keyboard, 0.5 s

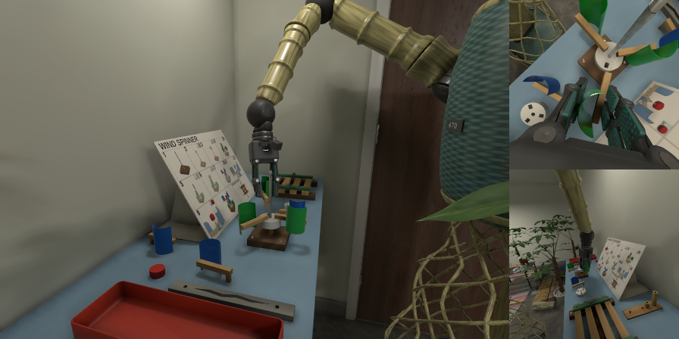R 34 233 699, 6 96 -29, -98 0 -22, 34. Base. Camera 344, 0 23 97, 100 0 0

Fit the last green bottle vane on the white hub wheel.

> d9 f5 s25 k1 e3 x2
